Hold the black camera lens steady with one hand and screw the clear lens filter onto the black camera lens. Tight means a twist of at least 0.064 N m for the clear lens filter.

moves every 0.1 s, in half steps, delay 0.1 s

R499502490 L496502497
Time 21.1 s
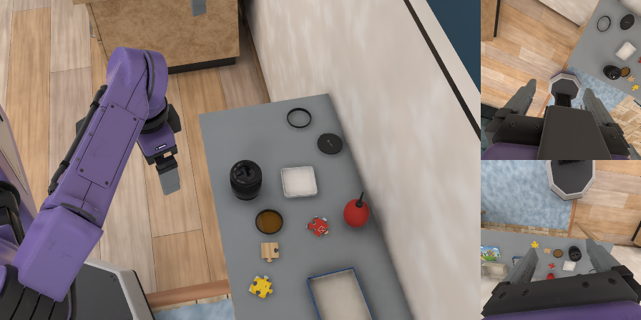C555 R460691379498600504453496588094e436643285 L469684477499600501544502410094e385628458

R513492476498506498500 B502500496
R511494476 B506500484
B512500468
R510500483 B517499453
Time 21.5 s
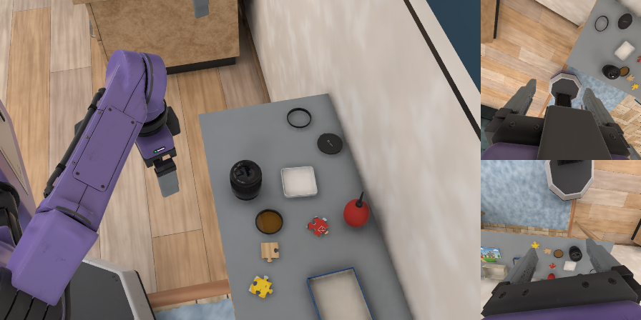C555 R461690376499600503457497590094e435643284 L473683474500600501541501409094e388628458

L515502494 B521499442
B524499434
R526508499 B527498429
R518506498 L522508501 B527498428
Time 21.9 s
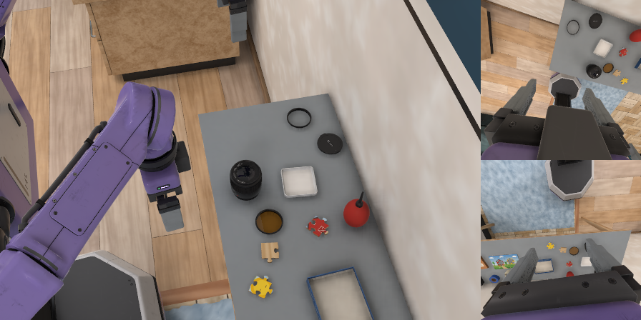C555 R469690357499600503477497597094e426643275 L501684451500600500521500402094e420632452

L505498493502500500500 B525499435
R493496489 B521499445
R491496495500500498500 B516499455
L501496504 B510499470
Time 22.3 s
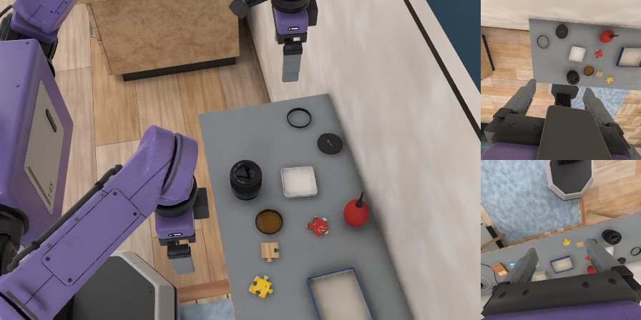C555 R473690341500600503494497600094e416642268 L520684427500600501504501400094e441632443

B505500487
R501500496 L502498504
L500496502
R499498494
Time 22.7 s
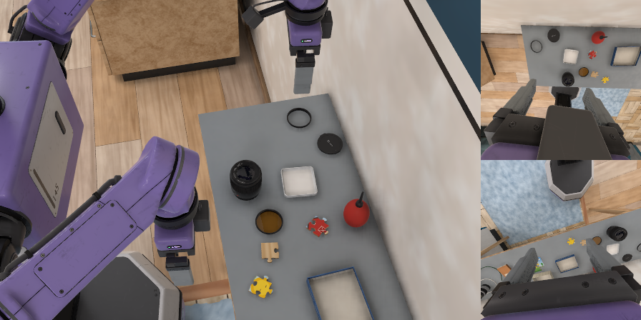C555 R473691340500600503496497600094e415642268 L522684425500600501502501400094e443632442

hold
R503500492500500500500
R503500492
hold
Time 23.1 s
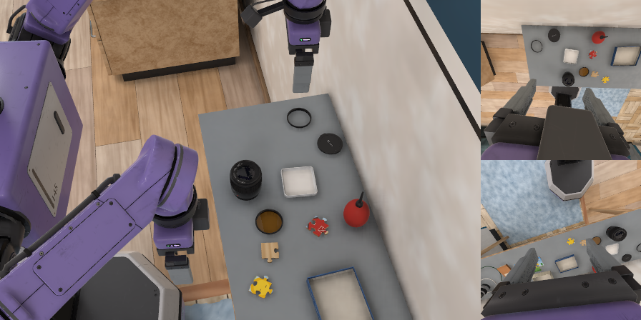C555 R473691340500600503495497600094e415642268 L522684425500600501502501400094e443632442

hold
R496512502504504503500 L502506500500496500484
R499518508507510505500e538466547 L504514503500492500500
R502528518513518510500e552476542 L506526513500484500500
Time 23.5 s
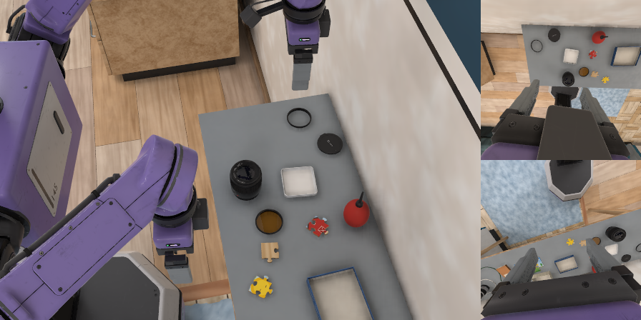C555 R473692341498600505497495600094e416642268 L522685425500600501503501400078e443632442

R509534525518524514500e563488538 L509536521500478500500
R512542531522530517500e569494535 L512544527500472500500
R513546537525534519500e565492538 L512548531500468500500
R513548539527536521500e562488540 L512552531500466500500
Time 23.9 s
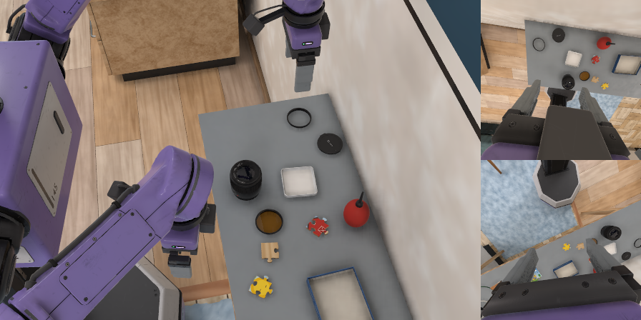C555 R474698347491598516512485598094e422647267 L523691429500600501517501401078e443632444

R513548541527538521500e558484543 L512552533500464500500
R515548540527538521500 L512552533500466500500
R515548540527538521500 L512552533502466500500
R515548540527538521500 L512554533502466500500
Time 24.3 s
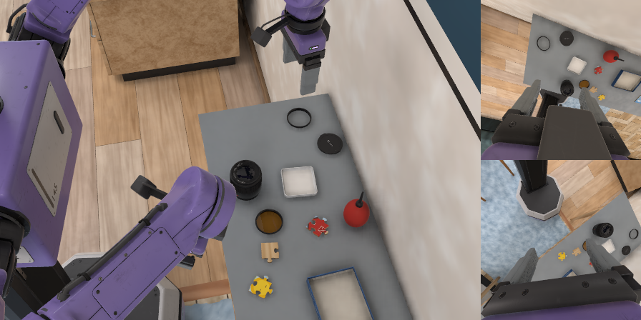C555 R476705354484593532534475590094e427651266 L524700435499600501535501406078e444633445

R517548538527538521500 L512554531500466500500
R517548538527538521500 L512554531500466500500
R517548540527538521500 L512554531500466498500
R517548540527538521500 L510554533502466498500
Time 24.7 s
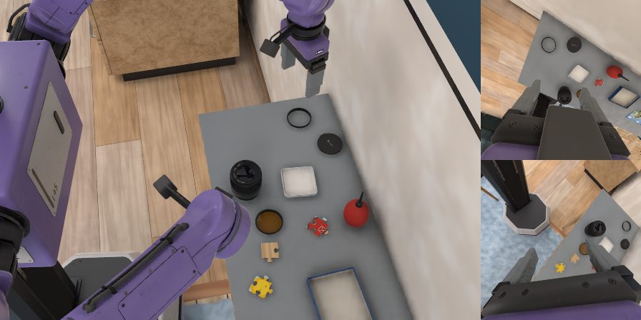C555 R478713362482585549555468577094e431654266 L526708440499600500553501415078e446634446

R517548540527538521500 L510554531500466500500
R519546538527538521500 L510554531500466500500
R519546538529538518500 L510554529500466500500
R521546538529538518500 L510556529500466500500
